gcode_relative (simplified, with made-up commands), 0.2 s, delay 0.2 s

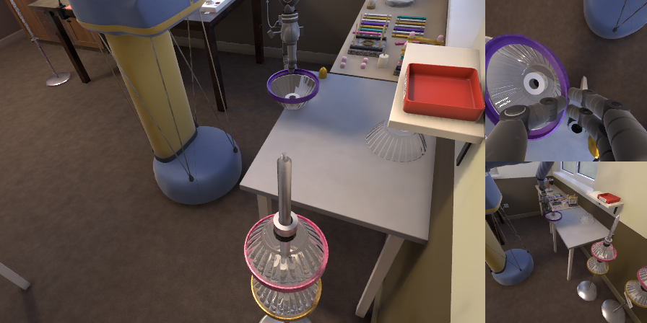R 603 83 837, 11 -17 -98, -50 84 -20, 0, tips 0 -10 174, 15 11 177, -15 10 178. Base. Camera 1083 -972 1500, -42 56 -71, 85 51 -10

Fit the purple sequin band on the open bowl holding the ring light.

G91 G1 X0.0 Y-0.5 Z-1.0 A-0.3 B-0.1 C0.0 S0.0
M100 (thumb) 0.0 -16.5 8.5
M100 (index) 0.0 15.5 7.5
M100 (middle) 0.0 16.0 8.5
